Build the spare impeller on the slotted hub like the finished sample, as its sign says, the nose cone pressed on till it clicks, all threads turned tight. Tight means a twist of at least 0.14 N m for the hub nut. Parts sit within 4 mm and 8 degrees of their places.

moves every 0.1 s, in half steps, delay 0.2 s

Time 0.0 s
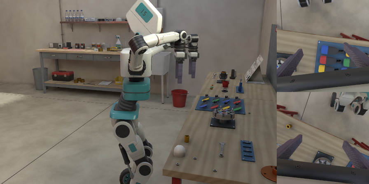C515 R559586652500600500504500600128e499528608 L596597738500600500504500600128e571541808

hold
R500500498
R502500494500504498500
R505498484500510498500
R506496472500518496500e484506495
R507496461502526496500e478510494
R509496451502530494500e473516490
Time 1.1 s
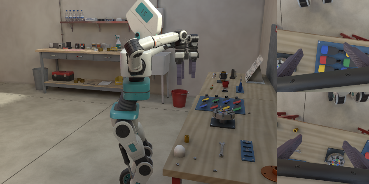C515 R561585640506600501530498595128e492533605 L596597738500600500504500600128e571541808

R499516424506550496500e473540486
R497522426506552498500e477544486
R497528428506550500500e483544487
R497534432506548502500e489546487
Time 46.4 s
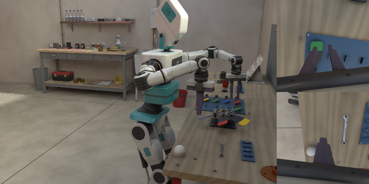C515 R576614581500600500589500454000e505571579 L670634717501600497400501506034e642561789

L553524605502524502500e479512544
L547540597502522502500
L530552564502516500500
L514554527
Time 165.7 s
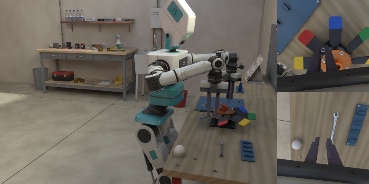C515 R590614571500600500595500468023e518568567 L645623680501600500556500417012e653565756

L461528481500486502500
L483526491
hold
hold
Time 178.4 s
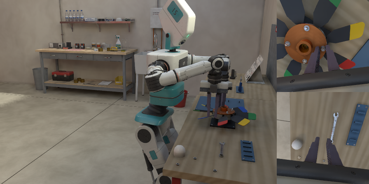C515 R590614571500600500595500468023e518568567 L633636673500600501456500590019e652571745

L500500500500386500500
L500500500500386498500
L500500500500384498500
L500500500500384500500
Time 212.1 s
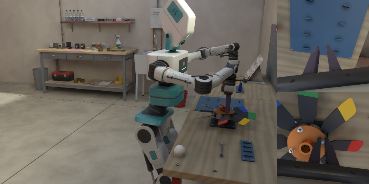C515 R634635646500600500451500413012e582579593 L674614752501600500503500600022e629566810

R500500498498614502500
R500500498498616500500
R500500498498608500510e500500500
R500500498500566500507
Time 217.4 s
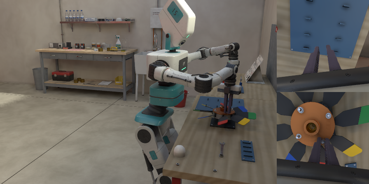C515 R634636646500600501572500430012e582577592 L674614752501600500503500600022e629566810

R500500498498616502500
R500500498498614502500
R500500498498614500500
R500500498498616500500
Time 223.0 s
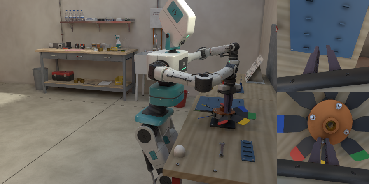C515 R634636646500600500598500522012e582576592 L674614752501600500503500600022e629566810

R500500498498618500500
R500500498498616500500
R500500498498614500500
R500500498498616500500e500498500
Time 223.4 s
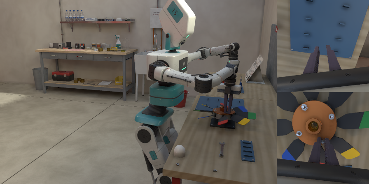C515 R634636646500600500579500438012e582577592 L674614752501600500503500600022e629566810

R500500498500616500500
R500500498500616500500
R500500498498614502500
R500500498498614502500
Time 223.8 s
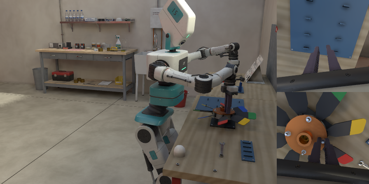C515 R634636646500600500504500400012e582578592 L674614752501600499503500600022e629566810

R500500498500616500500
R500500498498616500500
R500500498498616500500
R500500498498614500500
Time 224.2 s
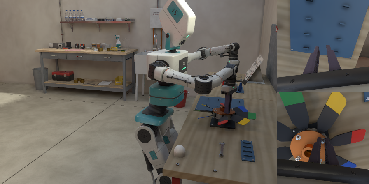C515 R634636646500600501426500433012e582579593 L674614752501600500503500600022e629566810

R500500498500606500510
R500500498500568500507
hold
hold
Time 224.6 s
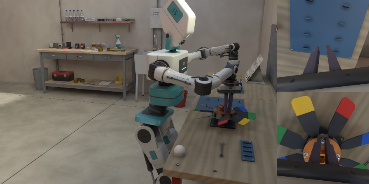C515 R634636646500600501401500511012e582581593 L674614752501600500503500600022e629566810

R500500502500492502500
R500500502500452500500
R500502500500408500500
R498502500500388500500
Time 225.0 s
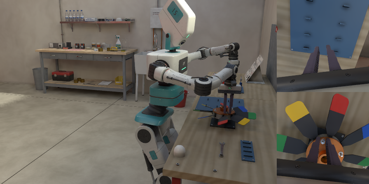C515 R634636645500600500402500520019e582581593 L674614752501600500503500600022e629566810

R500500502500384500500
R500500500500384500500
R500500500502386500500
R500500500502386500500
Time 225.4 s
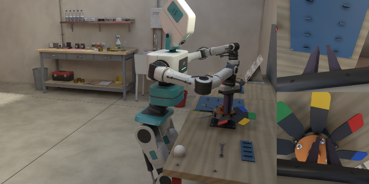C515 R634636646500600500416500446019e582579593 L674614752501600500503500600022e629566810

R500500500500384500500
R500500500500384500500
R500500500502386500500
R500500500502386500500
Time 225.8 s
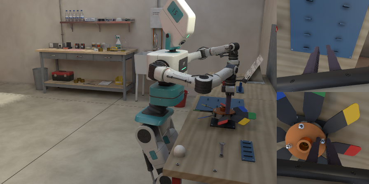C515 R634636646500600500488500401019e582578593 L674614752501600500503500600022e629566810

R500500500502384500500
R500500500500384500500
R500500498500386498500
R500500500502386500500
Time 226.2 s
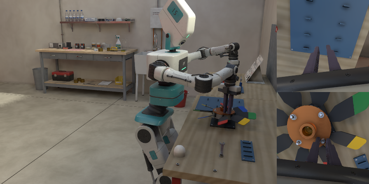C515 R634636646500600500568500427019e582577592 L674614752501600500503500600022e629566810

R500500500502386500500
R500500502500384500500
R500500500500384500500
R500500500500384500500
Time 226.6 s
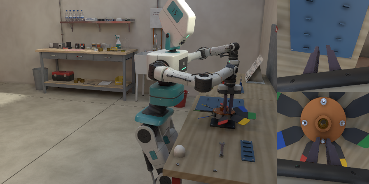C515 R634636645500600500600500505019e582576592 L674614752501600500503500600022e629566810

R500500500500386500500
R500500500500386500500
R500500500500384500500
R500500500500384500500
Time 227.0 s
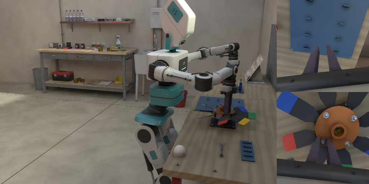C515 R634636646500600500560500580019e582575592 L674614752501600500503500600022e629566810

R500500500500394500481
R500500500500434500500
R500500500500476500500
hold
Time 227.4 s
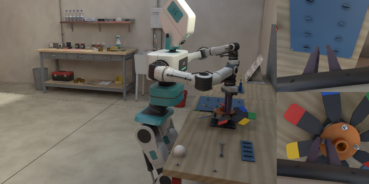C515 R634636646500600500480500598019e582574592 L674614752501600500503500600022e629566810

hold
hold
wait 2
R500500498500546500500
R500500498500594500500
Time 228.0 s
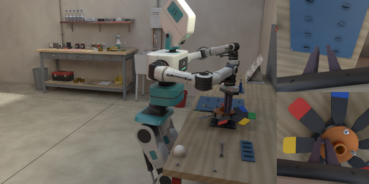C515 R634636646500600500470500595012e582574592 L674614752501600500503500600022e629566810

R500500498500610500500
R502500498500610500500
R502500498500610500500
R500500498498610500500
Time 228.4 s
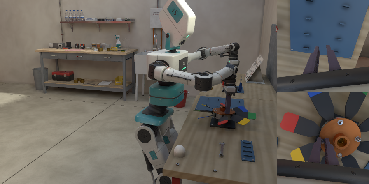C515 R634636646500600500524500597012e582575592 L674614752501600500503500600022e629566810

R500500498498612500500
R500500498500612500500
R500500498500610500500
R500500498500610502500
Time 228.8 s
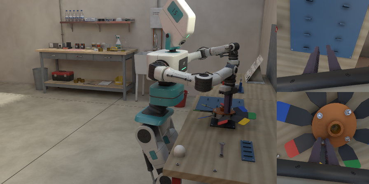C515 R634636646500600500588500547012e582576592 L674614752501600500503500600022e629566810

R500500498500612502500
R500500498498612500500
R500500498498610500500
R500500498498610500500
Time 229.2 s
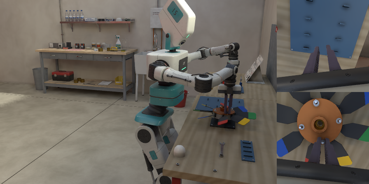C515 R634636646500600501594500466012e582577592 L674614752501600500503500600022e629566810

R498500498498610502500
R498500498500610502500
R498500498500610500500
R498500498498610500500
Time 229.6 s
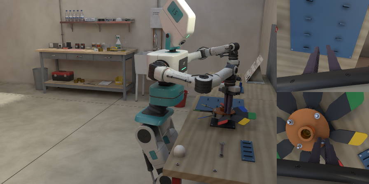C515 R634636646500600500538500408012e582578592 L674614752501600500503500600022e629566810

R498500498498610502500e500500500
R498500498500606502500
R498500498500586500500
R498500498498566500500
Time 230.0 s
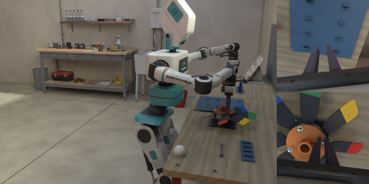C515 R634636646500600500457500410012e582579592 L674614752501600500503500600022e629566810

R498500498498560502500
R500500498500556502500
R500500498500534500500
R500500500500514500500
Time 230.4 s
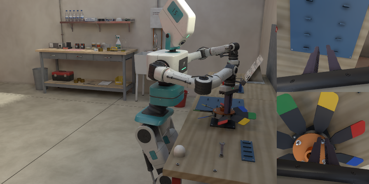C515 R634636646500600500416500445013e582580593 L674614752501600500503500600022e629566810

hold
R498500500
R498500500500500500510
R498500500500500500509
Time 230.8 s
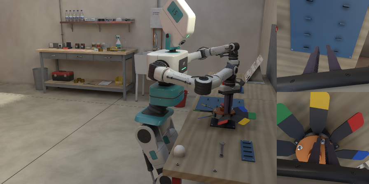C515 R634636646500600500409500458013e582580593 L674614752501600500503500600022e629566810

hold
hold
hold
hold
hold
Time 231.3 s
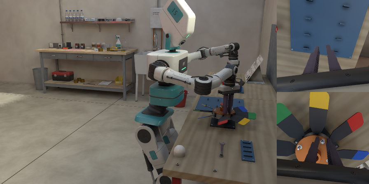C515 R634636646500600500409500458022e582580592 L674614752501600500503500600022e629566810

hold
R500470498
R495442486500494500504e500458494
R480450447500476500500e472460466
R463478406500456500500
R456500387500446500500
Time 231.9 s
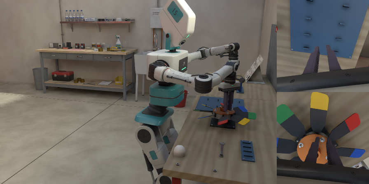C515 R634630644500600500410500457022e581576592 L674614752501600500503500600022e629566810

R454510385500444500500
R454516385500444502500
R454516385500444502500
R454516385500444500500
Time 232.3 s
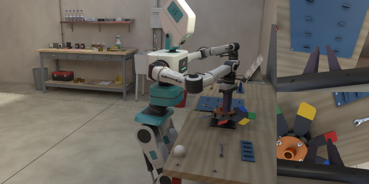C515 R625628622501600500432501427026e565574578 L674614752501600499503501600022e629566810

R454516387500444500500
R454516387498444500500
R456516385498444500500
R456516385500444500500
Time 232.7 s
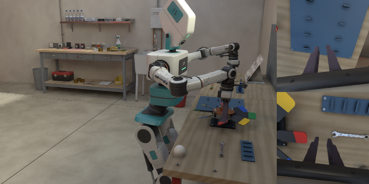C515 R614632597500600501468501405026e545575570 L674614752501600499503501600022e629566810

R454516385500444500500
R454514385498444500500
R456514385498444500500
R456516385498444500500
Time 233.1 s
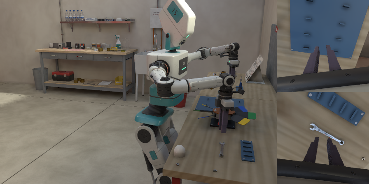C515 R604635571500600501509501400026e529575567 L674614752501600499503501600022e629566810

R454516385500444500500
R454516385500444500500
R456518387498444500500
R456528391498446498500e506500500
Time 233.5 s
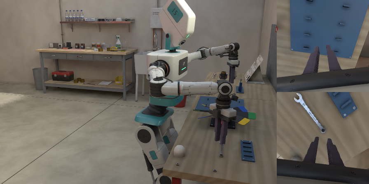C515 R594639546500600501549501413026e522575567 L674614752501600499503501600022e629566810

R461540400498450498500e520504499
R475552434498466500500e524512500
R490556469498484500500
R499536490498494500500
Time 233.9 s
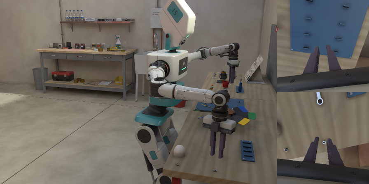C515 R584645522500600501579500438026e524576567 L674614752501600499503500600022e629566810

hold
hold
R502500500498500500500
hold
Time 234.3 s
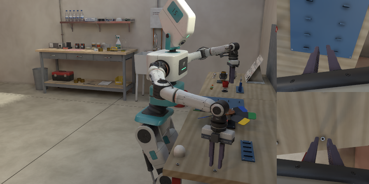C515 R582653518500600501583500444026e526578567 L674614752501600500503500600022e629566810

R500502500
R500512502500496500500
R500522502500494500500
R500526502500492500500
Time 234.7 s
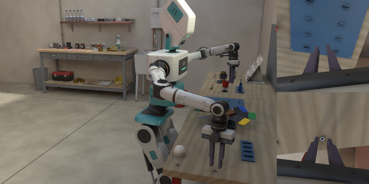C515 R582653518500600500583500444026e526578567 L674614752501600500503500600022e629566810

R498524502500492500500
R500514502
hold
R500502500
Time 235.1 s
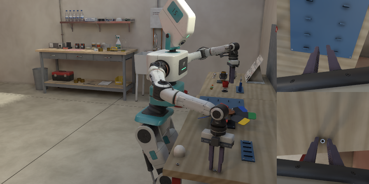C515 R582658518500600500586500449026e526580567 L674614752501600500503500600022e629566810

R500502500500500500474
R500500500
hold
hold
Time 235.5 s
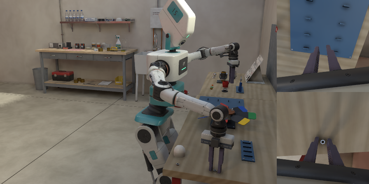C515 R582658518500600500586500449026e526580567 L674614752501600500503500600022e629566810

hold
hold
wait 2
R500468502500498500500
R503436510500494500500
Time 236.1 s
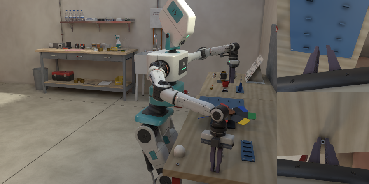C515 R582658518500600500586500449012e526580567 L674614752501600500503500600022e629566810

R508422536500480500500
R517426565502466500500
R522444585502454502500
R525464599502446502500
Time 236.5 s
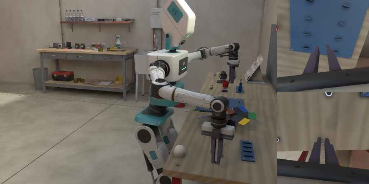C515 R583647522500600499590499456012e523576567 L674614752501600500503500600022e629566810

R527476606502442500500
R527480606502440500500
R528482608502440502500
R528482608502440502500
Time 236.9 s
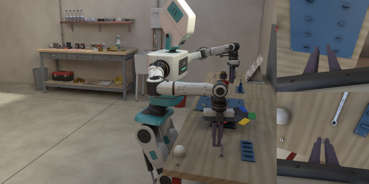C515 R589638542500600499600500493012e518574567 L674614752501600500503500600022e629566810

R528482608502440500500e524496498
R528484608502440500500e528492498
R527484606502442500500
R527482606502442502500
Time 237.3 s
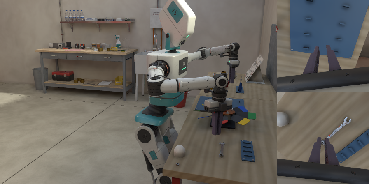C515 R595633566500600499592501538012e520574567 L674614752501600500503500600022e629566810

R527482606502442502500
R529482606502442500500
R527482606502440500500
R527482606502440500500
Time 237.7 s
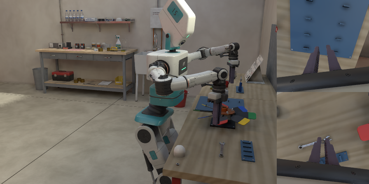C515 R601630589500600499567501575012e531573567 L674614752501600500503500600022e629566810

R527482606502442500500
R527482606502442500500e586488528
R527482606502442500500
R527482606502442500500
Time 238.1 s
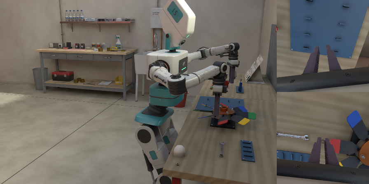C515 R607626612500600499527501596012e547573570 L674614752501600500503500600022e629566810

R527482606502442500500e584468548 Le500498500
R527482604502442500500e580464555
R529488604502442500500e579480563
R527498600502444500500
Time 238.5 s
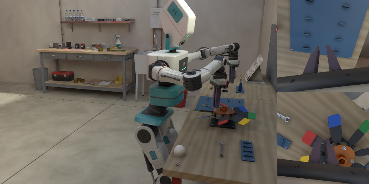C515 R613622636499600500482500598012e567568579 L674614752501600500503500600022e629566810

R519518573500460498500
R509534541500478498500
R503528516502490500500
hold
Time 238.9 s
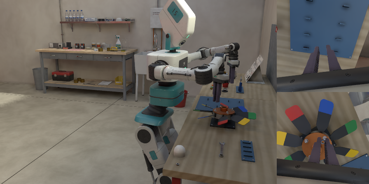C515 R619622656499600499446500584012e582566593 L674614752501600500503500600022e629566810

hold
hold
R500514500
R500528500500498500500
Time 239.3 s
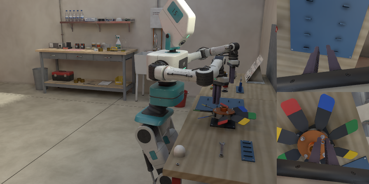C515 R619625658499600500442500581012e583568594 L674614752501600500503500600022e629566810

R500532500
R500528500
R500516500
R500506500
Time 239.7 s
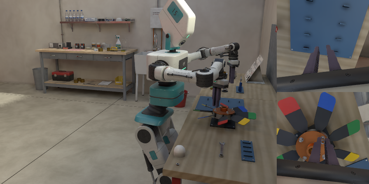C515 R620630658499600500441500581012e583571593 L674614752501600500503500600022e629566810

hold
hold
hold
R500504500
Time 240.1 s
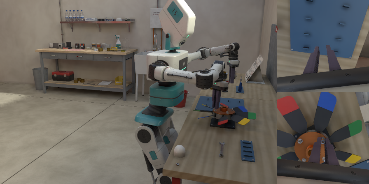C515 R619632658499600500441500581012e583572593 L674614752501600500503500600022e629566810

R500508500
R500512500
R500512500
R500512500
R500508500
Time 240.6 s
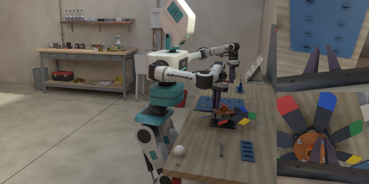C515 R619634658499600500441500581012e583573593 L674614752501600500503500600022e629566810

R500500500
hold
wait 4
R500500500500548498500
R500500500500598498500
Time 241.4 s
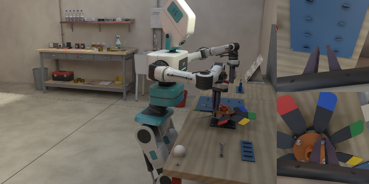C515 R619635658499600500441500581012e583573593 L674614752501600500503500600022e629566810

R500500500500614500500
R500500500500616500500
R500500500498616500500
R500500500498616500500
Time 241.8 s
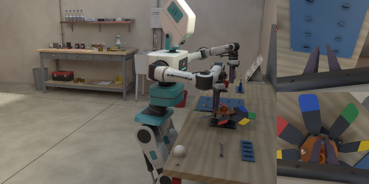C515 R619635659500600500495500600012e583574593 L674614752501600500503500600022e629566810

R500500500500616500500
R500500500500618500500
R500500500498618500500
R500500500498616500500
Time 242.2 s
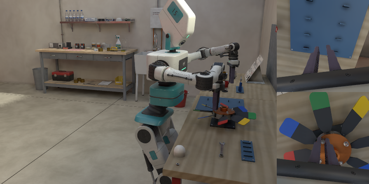C515 R619635659500600500574500568012e583574593 L674614752501600500503500600022e629566810

R500500500500616500500
R500500500500616500500
R500500500498616500500
R500500500498616500500
